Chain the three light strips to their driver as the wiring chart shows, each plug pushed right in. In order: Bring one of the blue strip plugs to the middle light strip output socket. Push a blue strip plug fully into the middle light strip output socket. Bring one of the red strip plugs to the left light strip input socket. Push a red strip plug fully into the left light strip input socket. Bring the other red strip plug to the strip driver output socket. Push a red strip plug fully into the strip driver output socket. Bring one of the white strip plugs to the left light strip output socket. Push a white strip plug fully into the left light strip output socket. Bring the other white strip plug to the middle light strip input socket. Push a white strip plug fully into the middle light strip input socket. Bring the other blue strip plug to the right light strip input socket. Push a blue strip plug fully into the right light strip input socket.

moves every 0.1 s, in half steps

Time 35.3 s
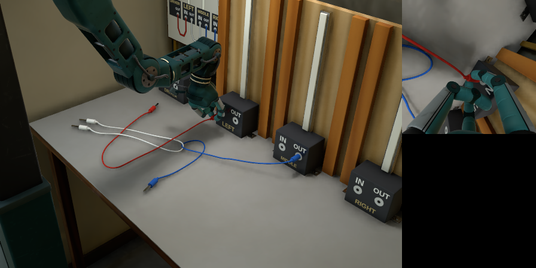C533 R511688558530590532570457557022t500530607i512507654m488507654e463620502

hold
hold
Rt500500498i497499498m503498498
Ri496498497m505497497
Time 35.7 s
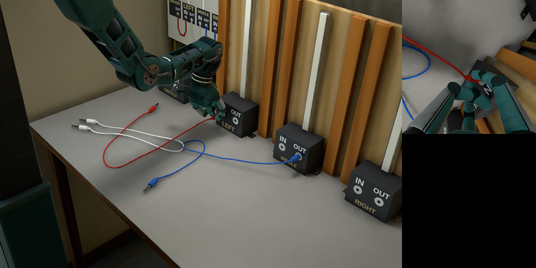C533 R512688559530590531570457557022t500530606i512507654m488507654e463620503

Ri503502499m497502499
Ri507504499m493504499
Rt500500501i508505499m492504499
Ri507504501m493504501
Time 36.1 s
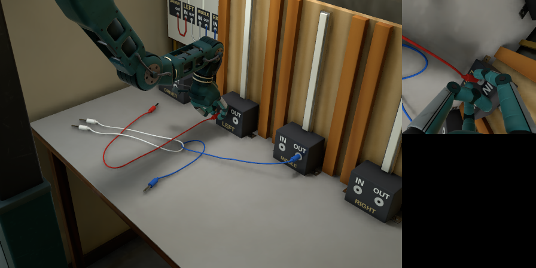C533 R513688560530590532570457557031t500530605i518510652m482510652e464619503

Rt500500501i501501501m498501501
Rm501499501
Ri498499500m502499500
hold
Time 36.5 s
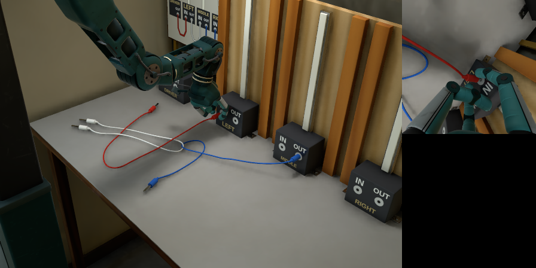C533 R513688560530590532570457557033t500530606i520511653m481511653e464619503

hold
hold
R492500492
R484502486
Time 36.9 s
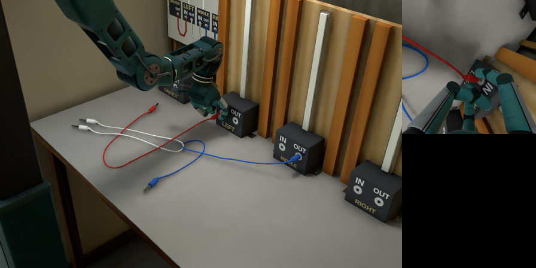C533 R512688559530590532570457557033t500530606i519511653m481511653e463620502

R481504484
R486504487500498500500
R492502492
hold
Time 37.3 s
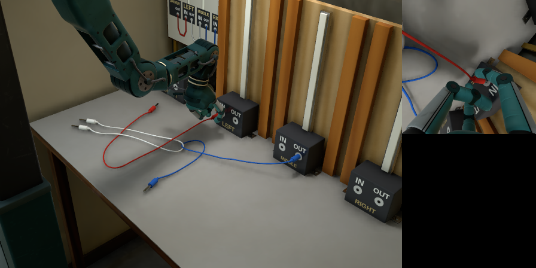C533 R509688556530590532570457557033t500530606i519511653m481511653e460622499

hold
hold
Ri491495499m509495499
hold
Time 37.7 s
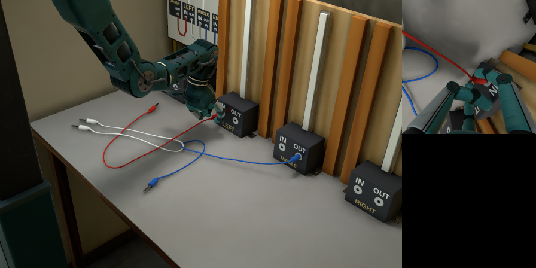C533 R509688556530590532570457557030t500530606i518510653m483510653e460622499

hold
Ri497498500
hold
hold
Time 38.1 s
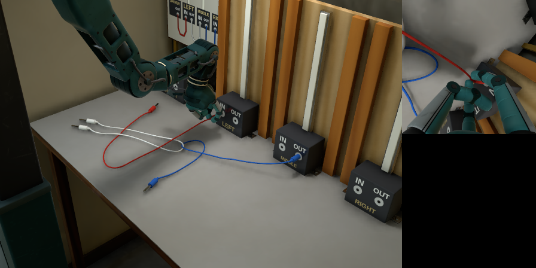C533 R509688556530590532570457557020t500530606i511506653m489506652e460622499

hold
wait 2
R505502503
R510502508t500499498
R516500512
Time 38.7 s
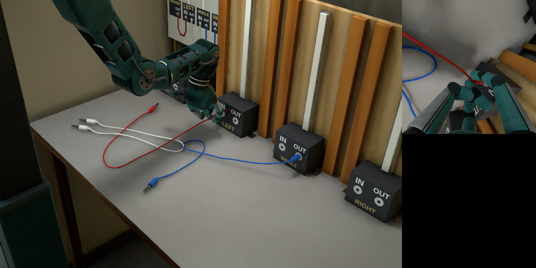C533 R510689557529590532570457557019t500529605i511506652m489506652e461622500

R519498516i499499499
R524498520m500500501
R530498525m500500502
R535498528i500500501
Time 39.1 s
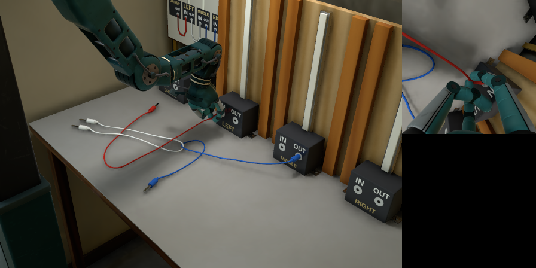C533 R511688558529591531570458558018t500529604i510506652m490506653e464619503

R537498531t500501501i501501502
R527500524
R524498520503502497500t500501502m499501499
R518498514t500500501m498501499
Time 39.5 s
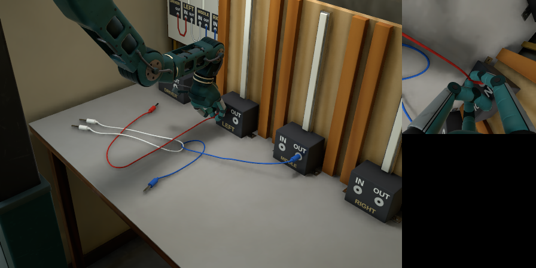C533 R512689559528591531570459558019t500530606i510506652m490506652e466618505

R513498509t500499499m497502499
R507500504t500499498i502501502
R504498501m498501501
R504498501i503502502m499501502
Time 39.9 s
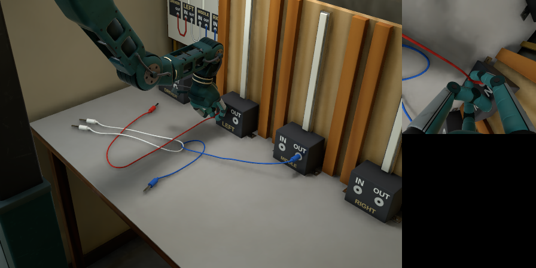C533 R512688559529590532570457557020t500529604i511506653m488507652e464619503

hold
Rt500500501i500500499m503499501
Ri499500498m504498500
Rt500501502i508505499m492505501
R505500503m492505499
